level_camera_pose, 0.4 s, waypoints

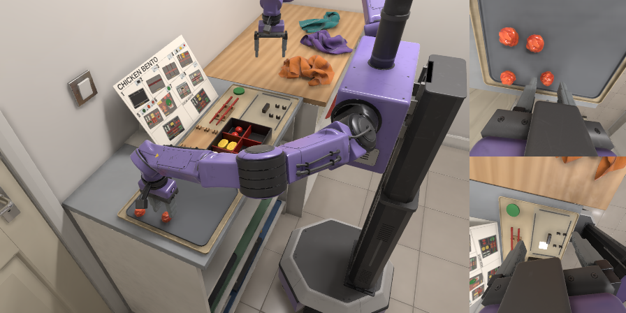R 113 634 1247, -1 100 0, 100 0 -6, 94. L -241 791 612, 0 100 0, 91 0 -42, 44. Base. Camera 850, -3 69 72, 100 4 0
R528658562499600500600500494094 L440698403500600500591500458044 B500500500

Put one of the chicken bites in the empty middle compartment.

L440705403
